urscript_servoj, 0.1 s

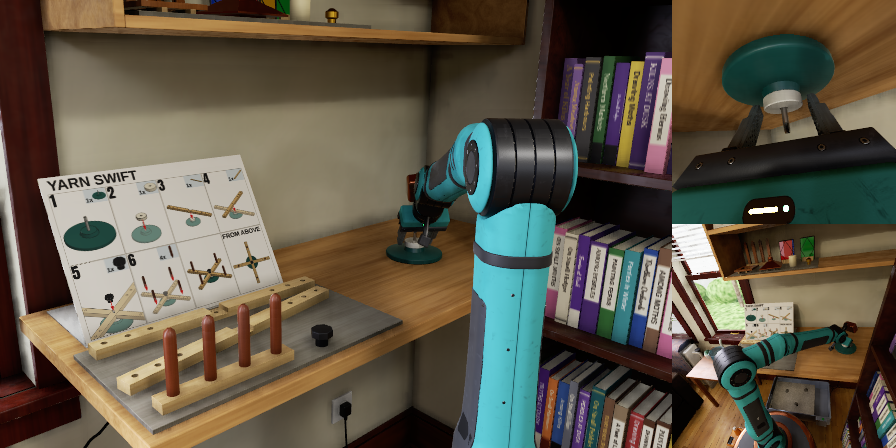R joints 43 -3 113 9 29 -13, 582 -459 43, 54 -40 -74, 59 81 0, 63. Camera -299 657 481, 69 -67 -28, -69 -72 2
servoj([0.7471, -0.0570, 1.9682, 0.1611, 0.5012, -0.2232])
rq_move(110)

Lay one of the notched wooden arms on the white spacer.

servoj([0.7452, -0.0625, 1.9537, 0.1529, 0.5219, -0.2130])
rq_move(107)
